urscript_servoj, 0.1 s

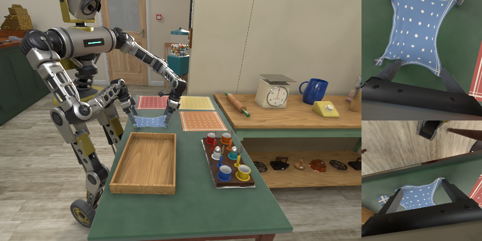R joints 32 3 -92 108 13 -93 65, 228 105 16, 30 20 -93, -54 84 0, 100. L joints 41 42 -59 89 75 -91 -110, 382 204 15, -29 -19 -94, -54 84 0, 100. Torso joints 428. Base. Camera 909 -700 543, -38 80 -46, 89 45 4
servoj([0.5546, 0.0508, -1.6139, 1.8902, 0.2267, -1.6264, 1.1308]) # right
rq_move(23) # right
servoj([0.7132, 0.7324, -1.0267, 1.5469, 1.3076, -1.5797, -1.9182]) # left
rq_move(24) # left
set_torso([0.428])
set_base([0.000, 0.000, 0.0000])

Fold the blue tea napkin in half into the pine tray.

servoj([0.5421, 0.0498, -1.6202, 1.8575, 0.2310, -1.6060, 1.1334]) # right
servoj([0.7024, 0.7267, -1.0322, 1.5140, 1.2992, -1.5589, -1.9456]) # left
rq_move(17) # left
set_torso([0.426])
set_base([0.000, 0.000, -0.0002])
